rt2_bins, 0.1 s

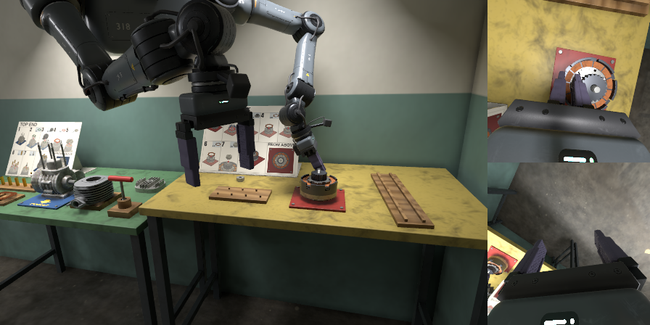R 603 -45 275, 2 3 -100, 15 -99 -3, 94. L 291 462 89, 32 33 -89, 71 -71 -1, 16. Base. Camera 1041 -244 431, -84 46 -29, 49 87 -4

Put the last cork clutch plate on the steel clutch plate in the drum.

0 128 128 128 128 128 128 0 128 128 133 128 128 128 211 128 128 128
